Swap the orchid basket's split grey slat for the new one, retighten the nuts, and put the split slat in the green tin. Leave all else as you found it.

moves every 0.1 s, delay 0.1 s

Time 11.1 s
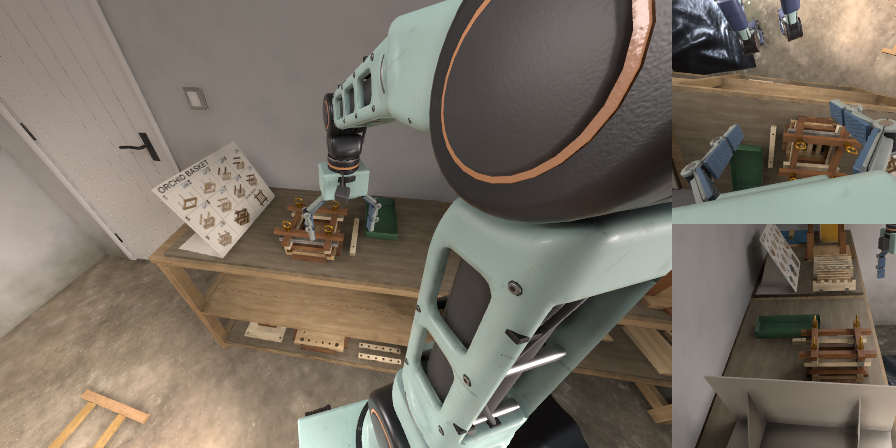C540 R503596356500600501402500478138e524504273

hold
B502502495
B508506483
B517511467
B524515452
B529519442
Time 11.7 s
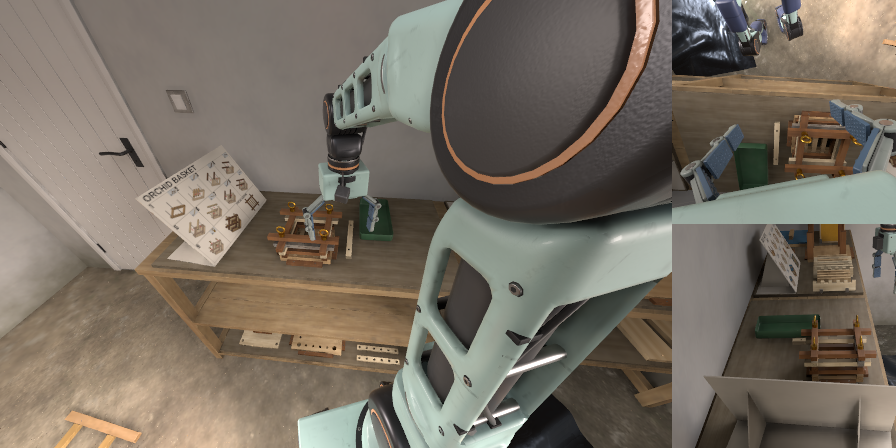C540 R503596356499600501402500478138e525504272

B532521435
B534521433
B533520436
B529518443
B523514453
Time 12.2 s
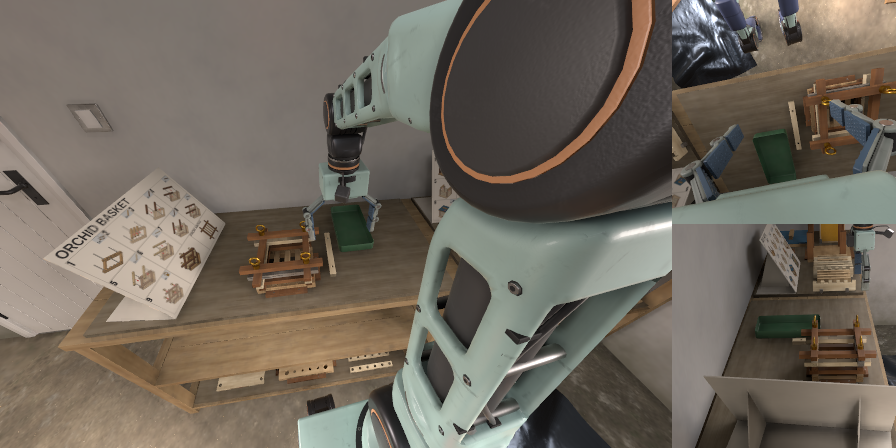C540 R503596356499600501402499478138e526504272

B515510468
B507505484
hold
hold
hold
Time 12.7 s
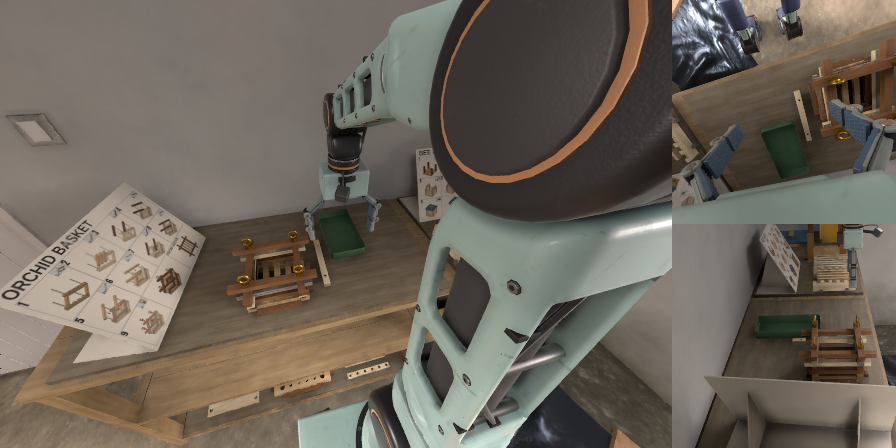C540 R503596356499600500402500478138e524504274

hold
hold
R496496499500510500460
R490492497500521500460
R481493494500532500460
R473497491500540500460
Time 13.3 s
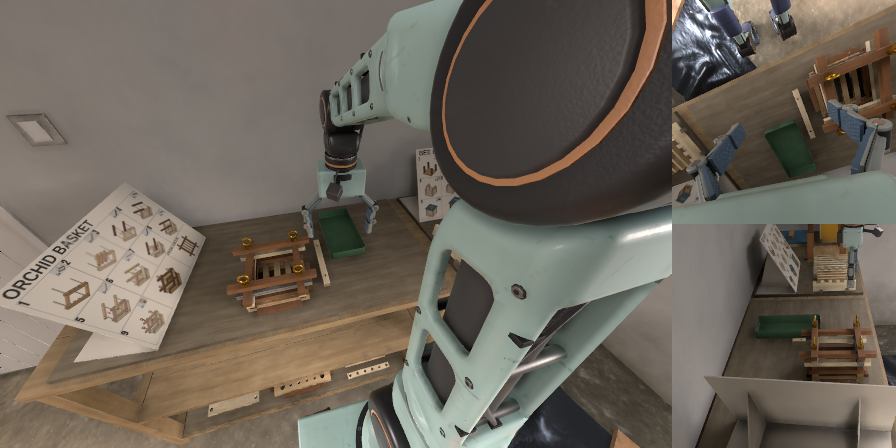C540 R501594355500600501400500493127e524504273

R467501490500544500460
R465505489500546501460
R465511488500546501460
R466517488500546501460
R472522491500541500500
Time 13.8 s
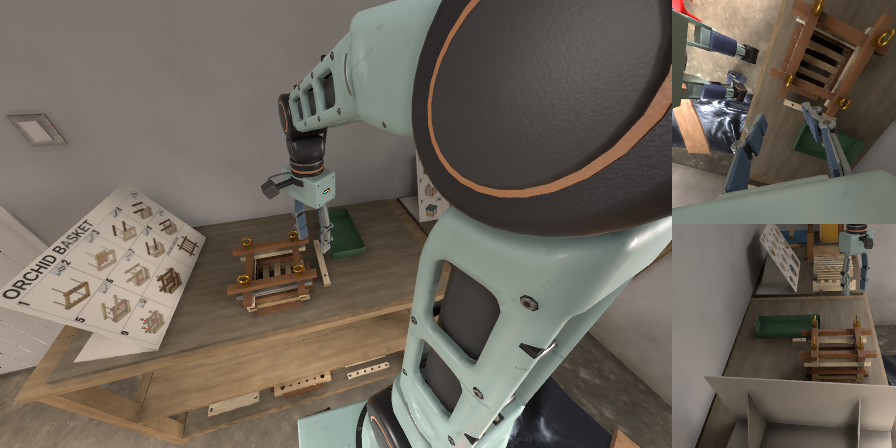C540 R483596349500600501428499569056e522504273

R479523494500534500500
R488520496500523501500
R496515498500512501500
R499507499500506501500
R500502500
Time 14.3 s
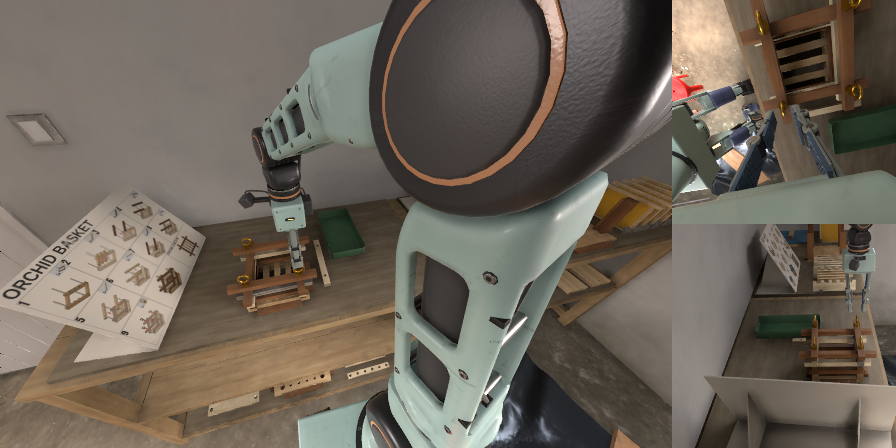C540 R474607346500600501474499597030e518505278

hold
hold
hold
R500505500
R500512499
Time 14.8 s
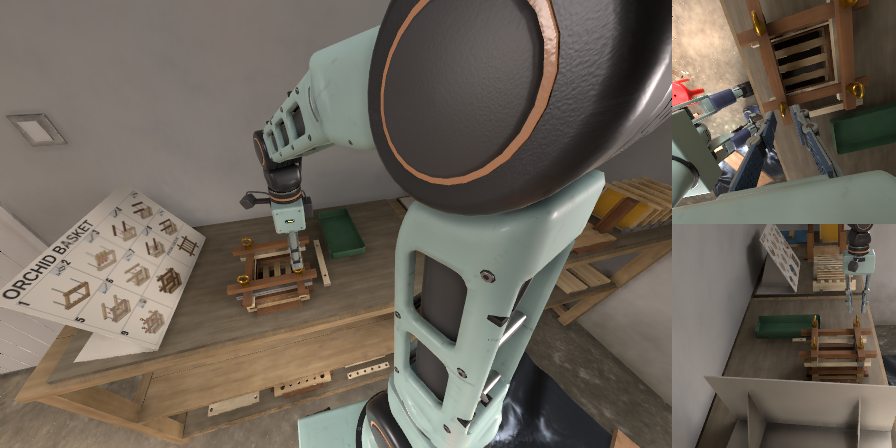C540 R474607346499600501476499597030e519505278

R500516499
R501516499
R501514500
R500510500
R500505499
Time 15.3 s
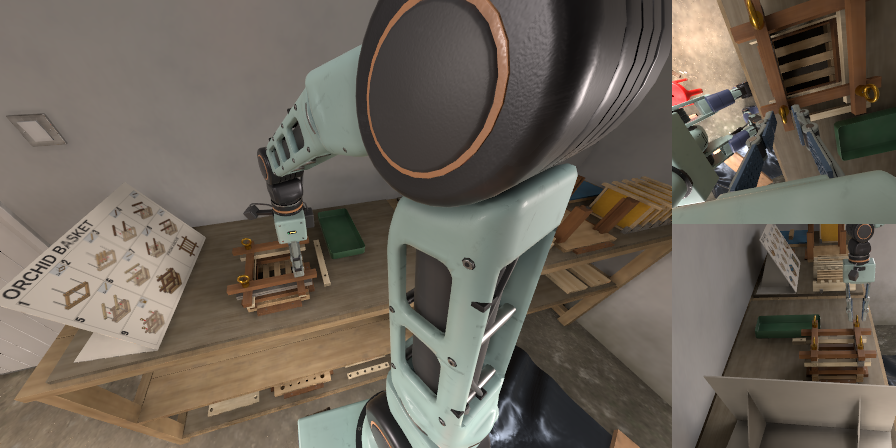C540 R474615346499600500476499597030e517506280

hold
R500500500
R500500501500500500470
hold
R500500500
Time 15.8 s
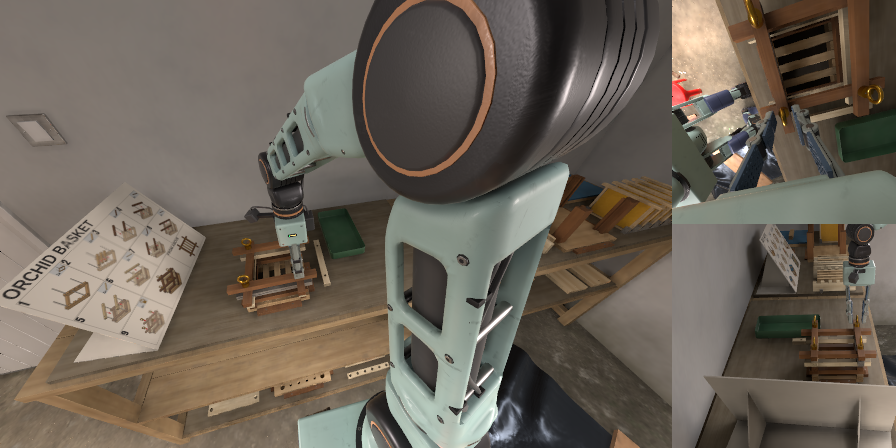C540 R474616346499600500476499597028e517506281

hold
hold
hold
hold
hold
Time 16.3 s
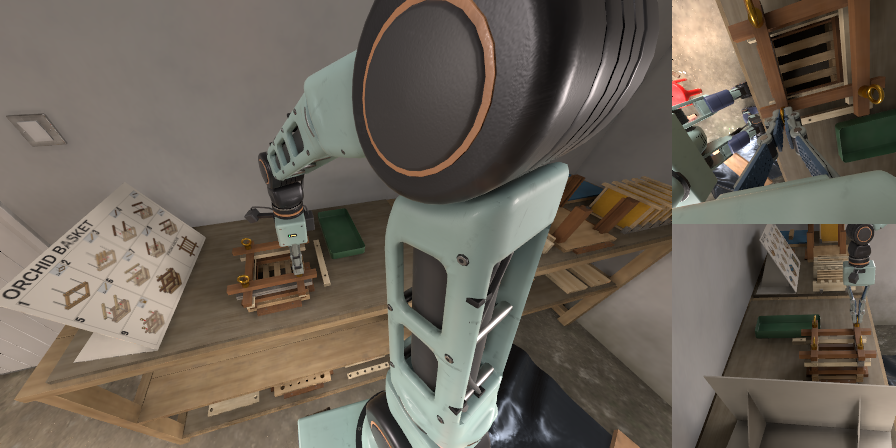C540 R474616346499600500476499597005e517506281

R500500500500475500500
R500500500500451500500
R500500500500442500500
R500500500500443500500
R500500500500442500500
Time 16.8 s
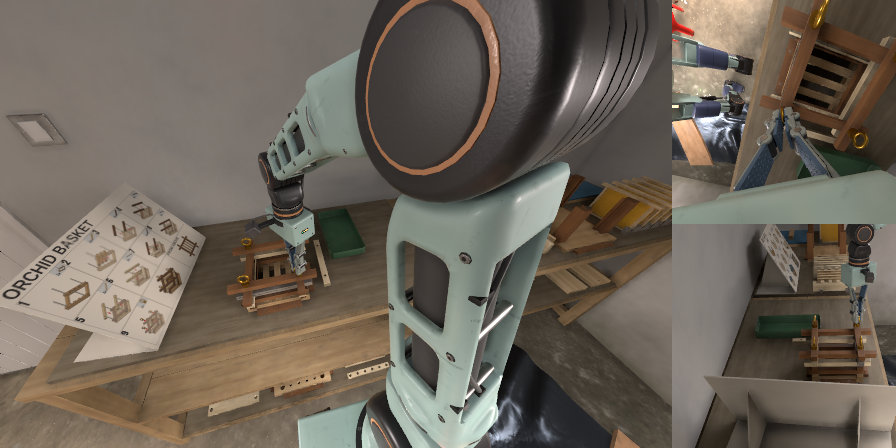C540 R474616346499600500419499559005e517506281

R500500500500441500500
R500500500500442500500
R500500500500442500500
R500500500500442500500
R500499500500442500500
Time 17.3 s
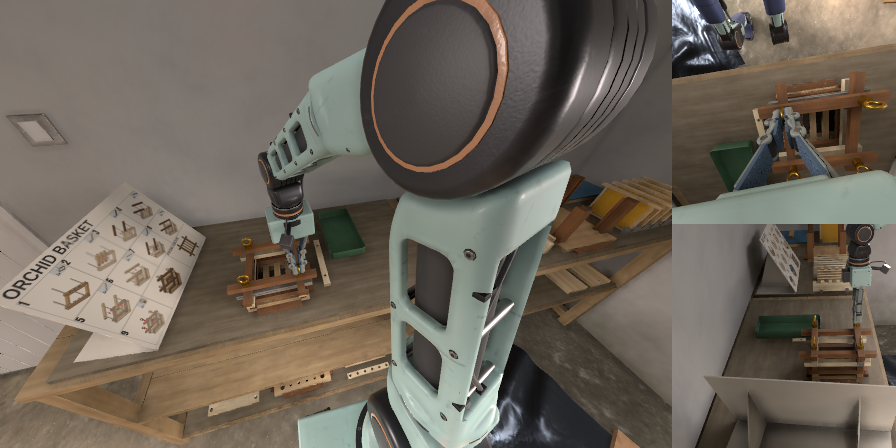C540 R474616346500600500411500454005e518506281

R500499500500442500500
R500499500500442500500
R500499500500442501500
R500499500500442501500
R500499500500442500500
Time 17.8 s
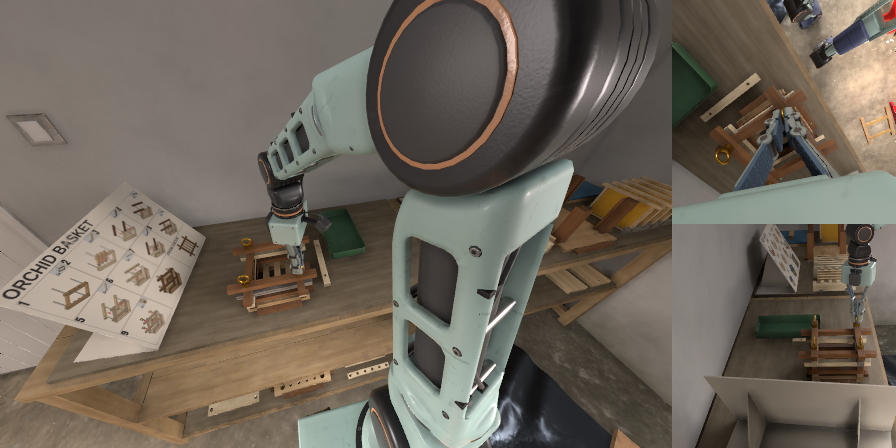C540 R474616346500600500501500400005e519506282

R500499500500443501500
R500499500500443501500
R500499500500442501500
R499499500500442501500
R499499500500442500500
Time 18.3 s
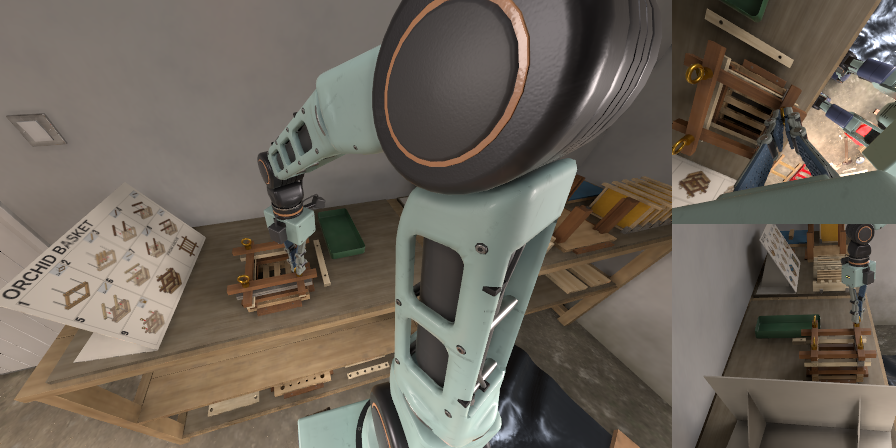C540 R474616346500600501590500456005e520506282

R500499500500443500500
R500499500500445501536
R500499500500467501500
R500499500500488500500
R500500500
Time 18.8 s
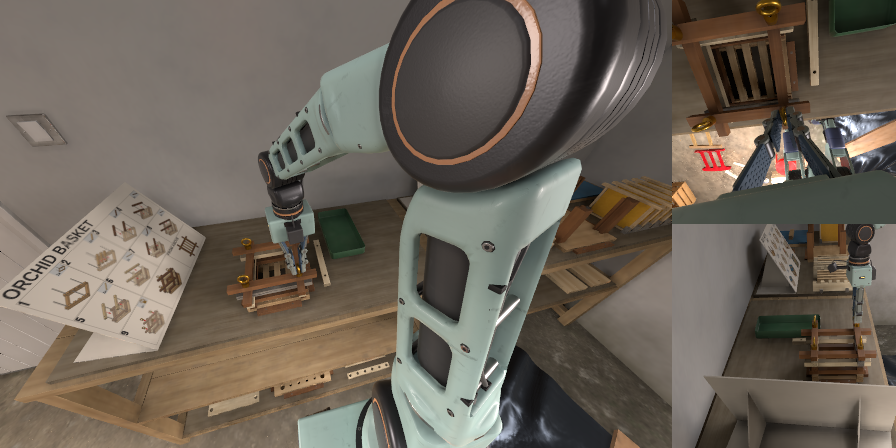C540 R474616346499600501592501538017e521506283

hold
hold
R500500500500504500500
R500500500500525500500
R500500500500547500500
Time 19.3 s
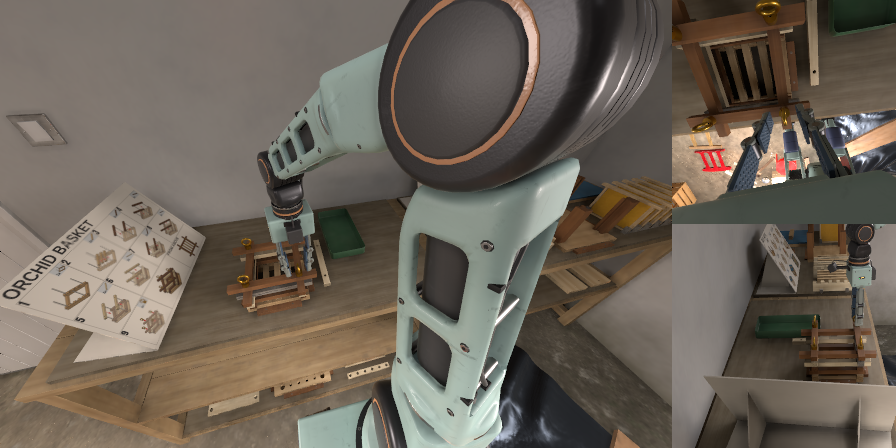C540 R474616346499600501595500532042e521506283

R500500500500556500500
R500501500500557500500
R500501500500558500500
R500500500500558500500
R500499500499558500500
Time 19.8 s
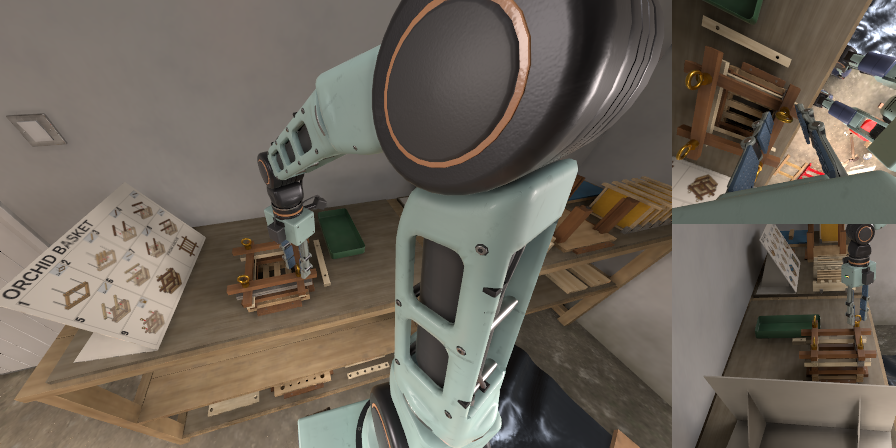C540 R474616346500600501573501432042e520506282

R500500500499558500500
R500501500500557500500
R500500499500557500500
R500499499500558500500
R500500500500558500500
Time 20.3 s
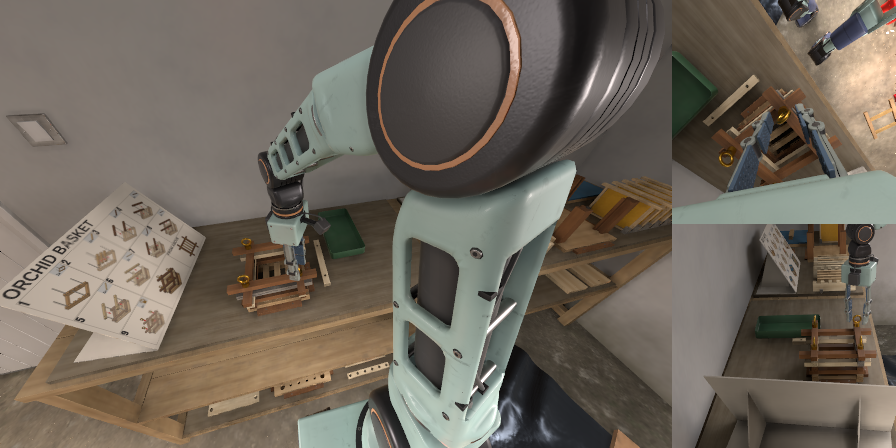C540 R474616345499600501472500404042e519506282

R500500500500557500500
R500500500500558500500
R500500500500558500500
R499500500500558500500
R500500501500558500500
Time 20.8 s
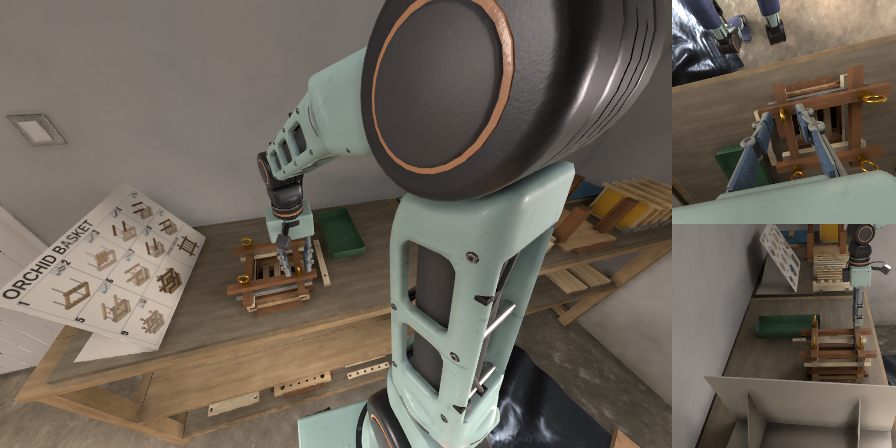C540 R474616345500600501402500481042e518506281

R500500500500558501500
R500500500500558501500
R500500500500558500500
R500500500499557500500
R500500500500558500500
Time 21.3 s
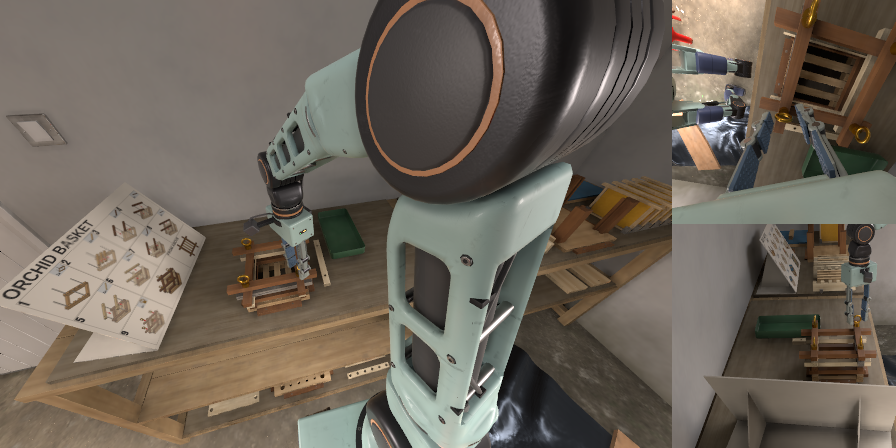C540 R474616345499600501440499580042e517506280

R500500500500558500500
R500500500500558500500
R499500500500558500500
R499500500500553500460
R500500500500534500460
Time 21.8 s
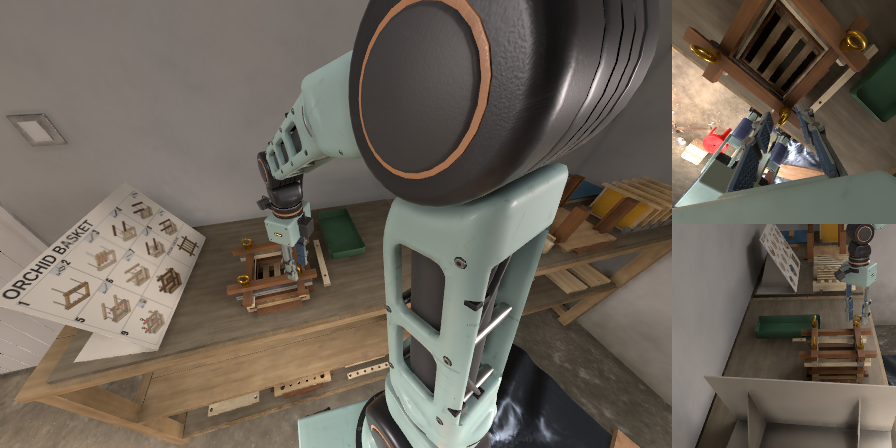C540 R474616345499600501544500590042e516506280

R501500500500511500460
hold
R500500499500500500500
hold
hold
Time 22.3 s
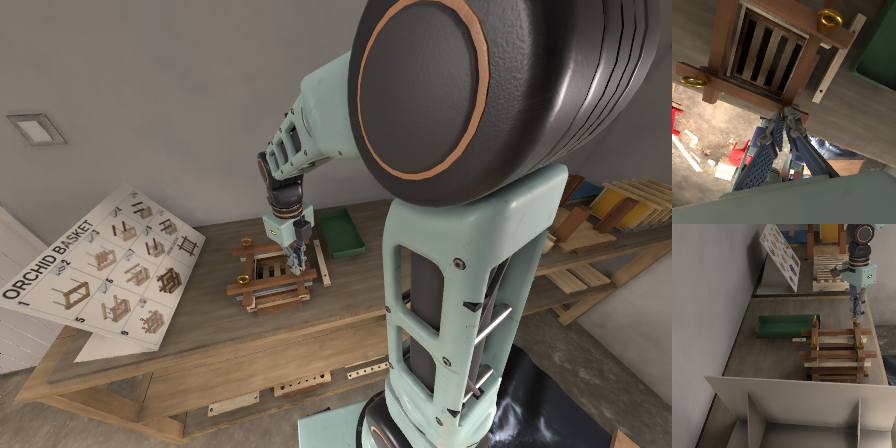C540 R474616345499600501561500579005e516506280

hold
hold
hold
R499500500500475500500
R499500500500451500500
R499500500500443500500
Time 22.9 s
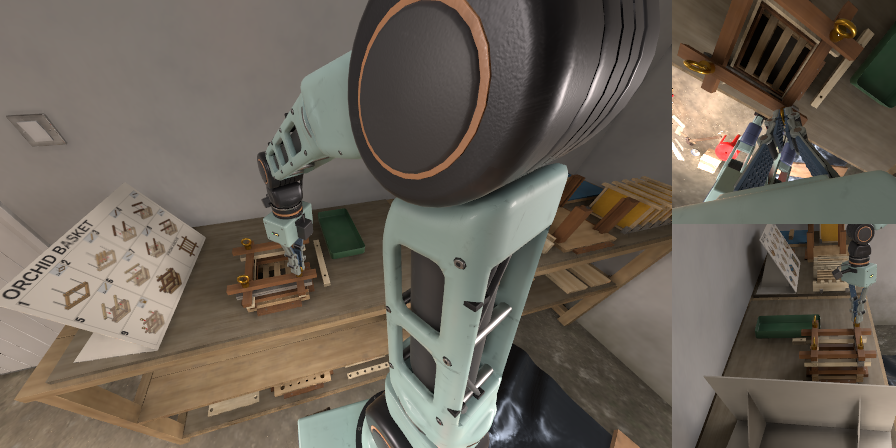C540 R474616345499600501538500592005e516506280

R500500500500442500500
R500500500500442500500
R500500500500442500500
R500500500500442500500
R499500500500441500500
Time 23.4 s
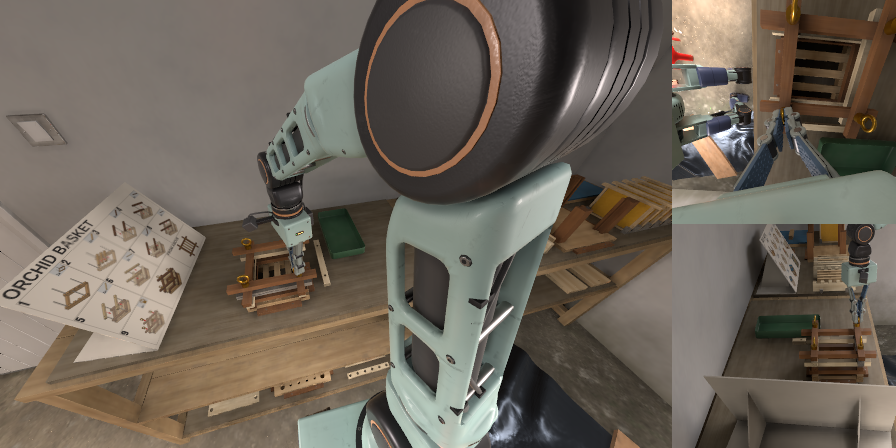C540 R474616345499600501435499576005e517506280

R499499501500441500500
R499499501500442500500
R500500501500442500500
R500499500500442500500
R500499500500442500500
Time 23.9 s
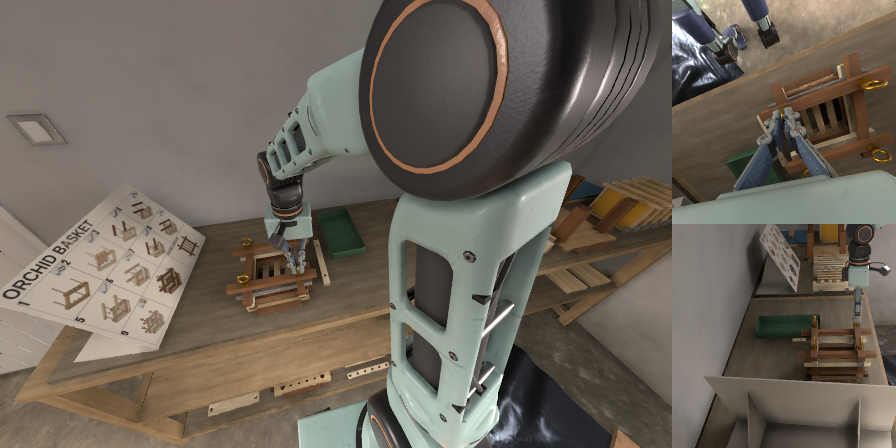C540 R474616345499600500403500475005e518506281

R499499500500442500500
R499499500500442500500
R499499500500442500500
R500500500500442501500
R500500500500442501500
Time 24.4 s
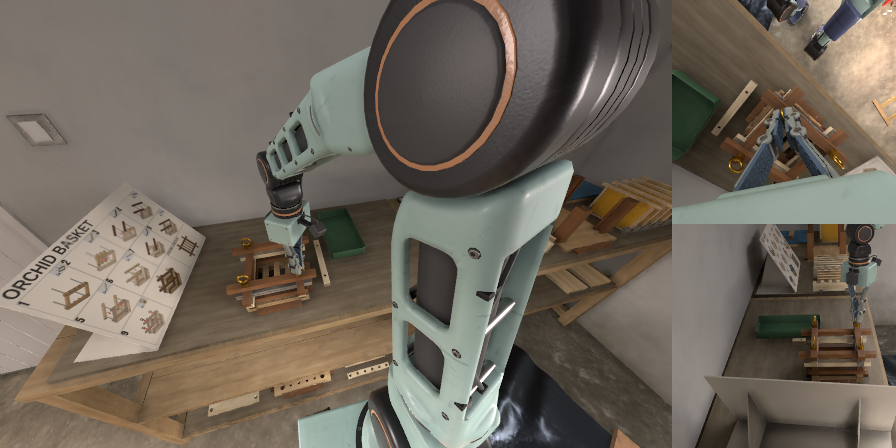C540 R474616345500600500479500402005e519506282

R499499500500442500500
R499499500500441500500
R499499500500442501500
R500499499500443501500
R499499499500442501500
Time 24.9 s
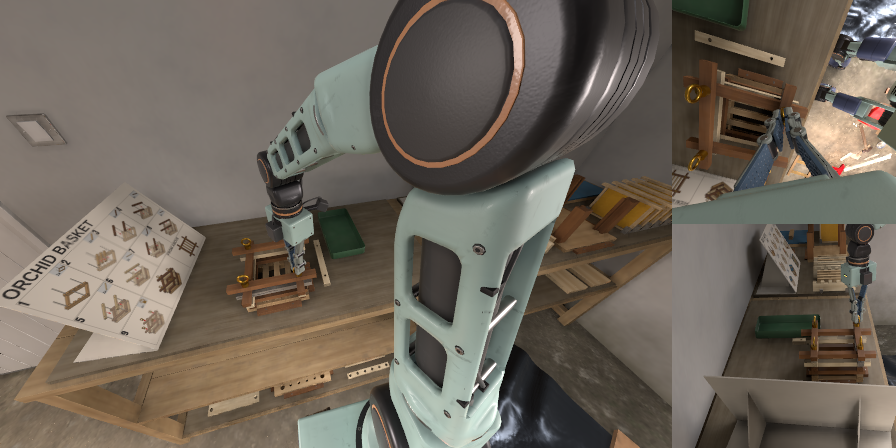C540 R474616346500600500578500437005e519506282

R499499499500442500500
R499499500500443500500
R500499500500447501536
R500499500500466501500
hold
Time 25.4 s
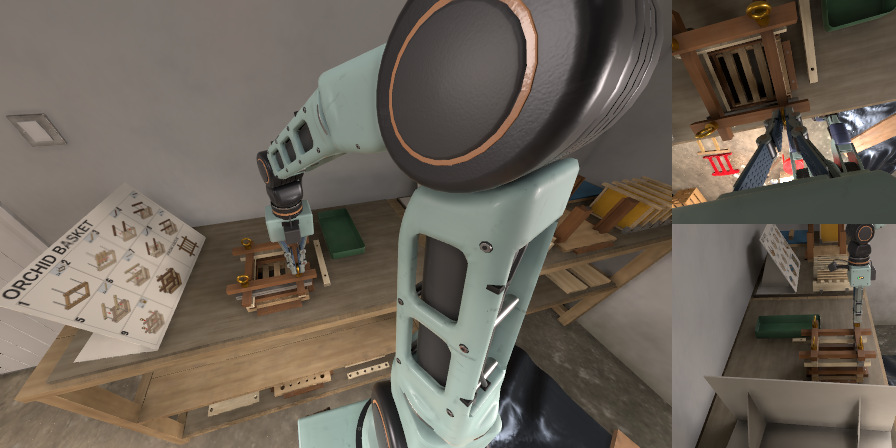C540 R474616346499600501594501535012e520506283

hold
hold
hold
R500501500500504500500
R500501500500524500500
